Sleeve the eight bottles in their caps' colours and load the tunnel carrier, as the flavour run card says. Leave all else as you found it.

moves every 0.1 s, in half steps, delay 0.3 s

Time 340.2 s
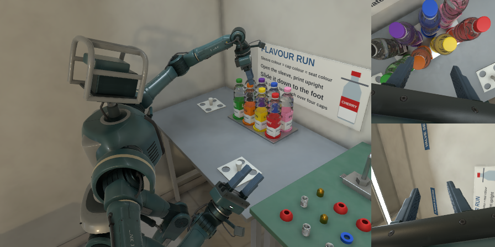C532 R531632386572436525561577521050e454642311 L558632534528596496483501401066e476608552

L467538413500488490500
L468550417498488490500
L469558421498488492500
L471564424500488492500
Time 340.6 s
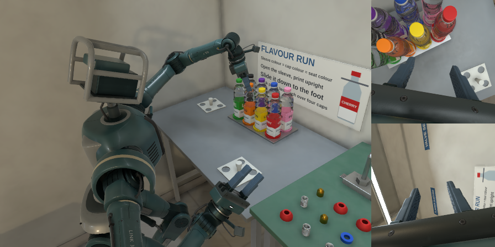C532 R531631386572436525561577521050e454642311 L551634514536593500493503400066e474608554

L471570424500488490500
L472570426498488490500
L472570428498486490500
L472570426500486490500
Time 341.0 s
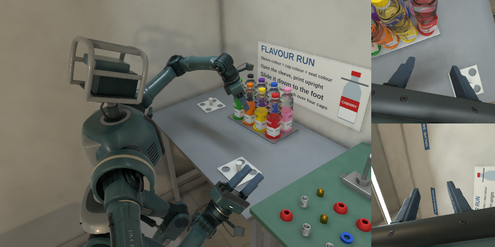C532 R531632386572436525561577521050e454642311 L544648497542591503502503400066e476612553

L472568426500488490500e539510455
L469564425500488492500
L469556421500488490500
L468550419500488490500
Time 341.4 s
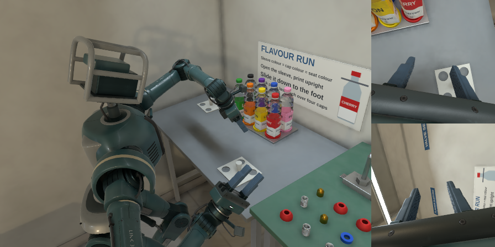C532 R531631386572436525561577521050e454642311 L538664481548587508512502401066e484615546

L471538424498488492500
L474526434499490494500
L481514451499494494500
L487508468499496496500
